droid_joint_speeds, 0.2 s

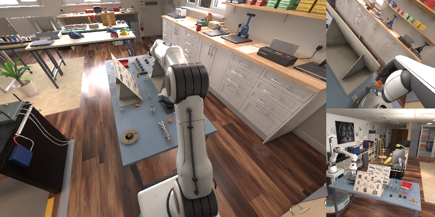R joints 11 28 75 -56 71 53, 726 -237 183, 0 -1 -100, 35 -94 1, 17, tips 21 47 176, 33 85 178, 8 86 177, -14 60 80, -31 59 72. Torso joints 460. Base. Head -22 45. Camera 18 125 689, 66 -27 -71, -37 -93 0

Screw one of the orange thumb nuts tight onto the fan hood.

[-0.03, 0.07, -0.10, -0.01, 0.04, -0.01, 0.99, 0.000, 0.000, 0.000, 0.000, 0.000, 0.000, 0.000, 0.000, 0.000, 0.000, 0.000, 0.000, 0.000, 0.000, 0.000, 0.000, 0.000, 0.000, 0.00, 0.00, 0.00]
